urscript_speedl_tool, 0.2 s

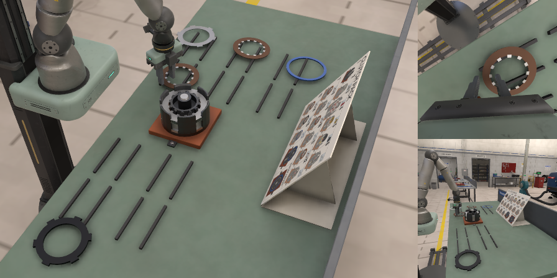R -155 1143 1366, 0 100 0, 74 0 67, 36. Base. Camera 1178, -1 73 69, 100 1 0

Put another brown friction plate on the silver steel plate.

speedl(in_tool([0.000, 0.001, 0.051, 0.00, 0.00, 0.00]), a=5)
rq_move(172)
set_base([0.000, 0.000, 0.00])
